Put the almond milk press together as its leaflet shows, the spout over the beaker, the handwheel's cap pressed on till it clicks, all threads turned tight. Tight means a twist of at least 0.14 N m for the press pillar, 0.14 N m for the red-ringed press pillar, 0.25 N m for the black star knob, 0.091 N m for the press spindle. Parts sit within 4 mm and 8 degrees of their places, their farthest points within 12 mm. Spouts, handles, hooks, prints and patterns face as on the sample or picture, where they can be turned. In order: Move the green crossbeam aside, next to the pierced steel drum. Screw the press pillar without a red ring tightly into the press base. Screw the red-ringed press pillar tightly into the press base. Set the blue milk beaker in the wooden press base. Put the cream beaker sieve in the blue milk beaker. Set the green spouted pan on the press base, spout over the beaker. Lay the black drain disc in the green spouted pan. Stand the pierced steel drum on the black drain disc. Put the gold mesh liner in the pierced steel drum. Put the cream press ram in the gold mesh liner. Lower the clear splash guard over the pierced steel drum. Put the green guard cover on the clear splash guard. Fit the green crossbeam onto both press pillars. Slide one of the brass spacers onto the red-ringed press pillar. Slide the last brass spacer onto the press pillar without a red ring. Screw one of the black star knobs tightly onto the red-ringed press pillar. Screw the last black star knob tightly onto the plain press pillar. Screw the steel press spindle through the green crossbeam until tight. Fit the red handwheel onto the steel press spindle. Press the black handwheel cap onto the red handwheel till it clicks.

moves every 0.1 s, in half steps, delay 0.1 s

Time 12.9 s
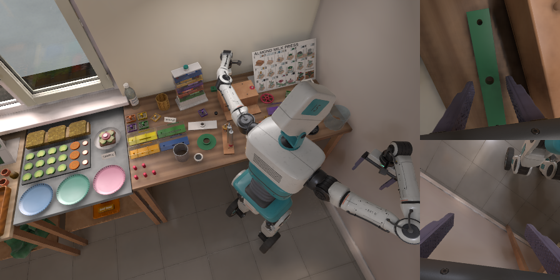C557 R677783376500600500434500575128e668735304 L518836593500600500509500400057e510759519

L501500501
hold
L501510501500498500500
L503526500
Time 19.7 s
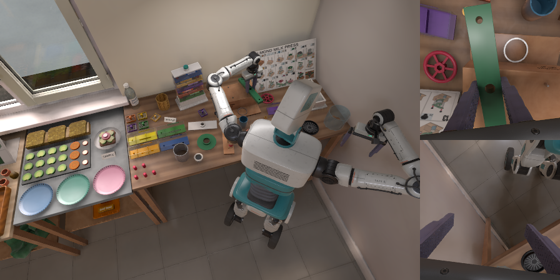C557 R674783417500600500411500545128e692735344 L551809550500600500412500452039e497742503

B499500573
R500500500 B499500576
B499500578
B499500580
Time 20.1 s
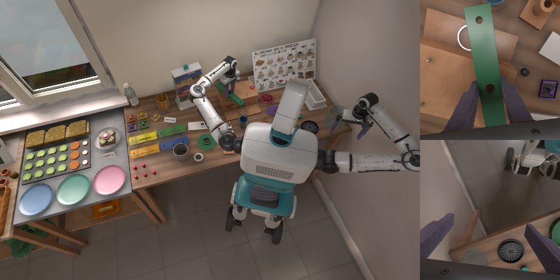C557 R666783441500600500403500524128e700735373 L516809542500600500426500433039e474742484

B499500582
B499500583
B499500584
B499500585
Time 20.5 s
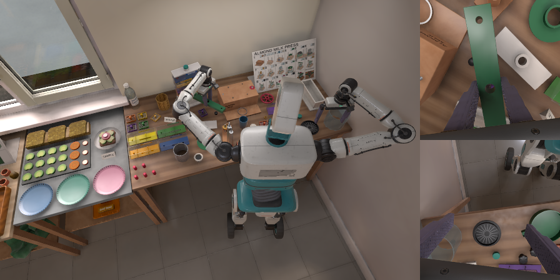C557 R651783463500600500400500499128e700734406 L480809523500600500445500417039e453742458

B499499585
B499499584
B499500584
B499501583
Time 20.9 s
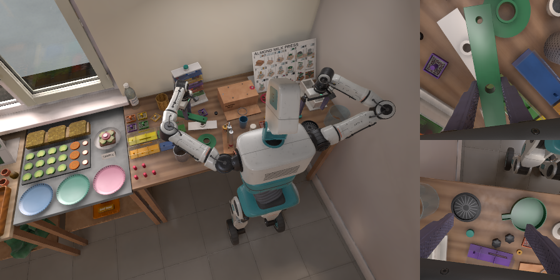C557 R630783482500600500404500473128e692734439 L449809496500600500468500405039e441742426

B499500582
B498500580
B498500578
B499500575
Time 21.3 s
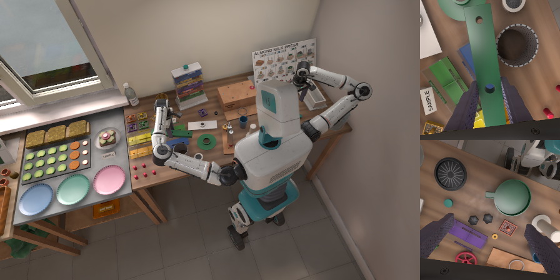C557 R605783494500600500414500450128e676734468 L427809463500600500493500400039e436742392

B500500573
B499500570
B499500566
B499500562
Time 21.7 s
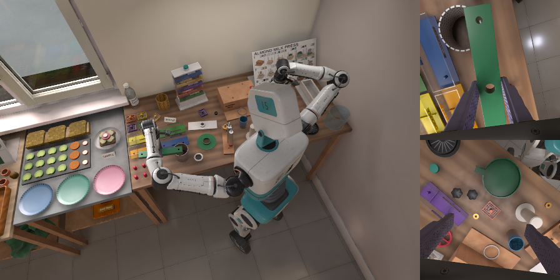C557 R581783499500600500427500432128e656734490 L415810430500600500515500401039e439742362

B499500558
B499500554
L501496501 B500500549
R503500500 B500500544
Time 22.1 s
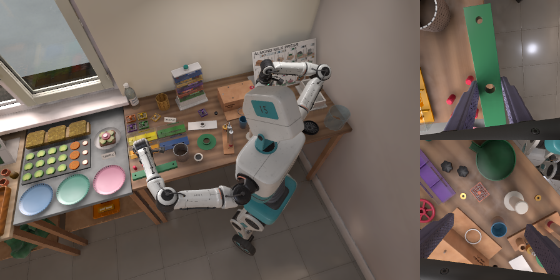C557 R563783500500600500440500420128e637734504 L410809402500600500532500405039e447742339

B499500540
B499500535
B500500529
L501498501 B500500523
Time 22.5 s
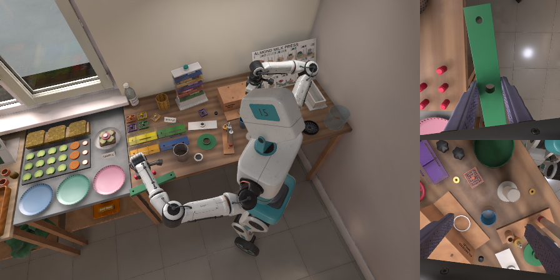C557 R550783498500600500449500414128e623735512 L410809384500600500542500409039e454742325

L500498503 B500500518
R503500500 B500500513
L501496501 B500500507
hold
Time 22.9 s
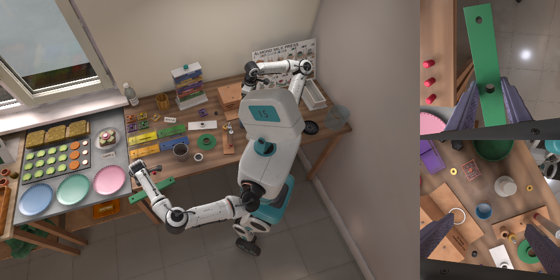C557 R545783497500600500454500411128e616735515 L411809376500600500547500412039e458742318

hold
hold
hold
L509498522500510500500
